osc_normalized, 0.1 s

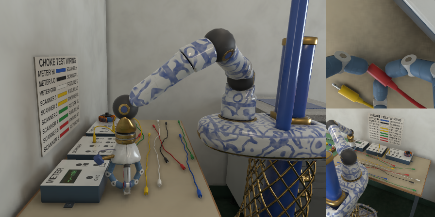R 495 325 809, 0 5 -100, 20 -98 -5, 20, tips 0 -25 132, 13 7 133, -12 6 132. Base. Camera 413 1010 1210, -3 -98 -21, -100 3 3

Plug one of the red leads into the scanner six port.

[0.000, -0.001, 0.016, 0.000, 0.000, 0.000, 0.75, 0.000, 0.000, 0.000, 0.000, 0.000, 0.000, 0.000, 0.000, 0.000, 0.000, 0.000, 0.000]
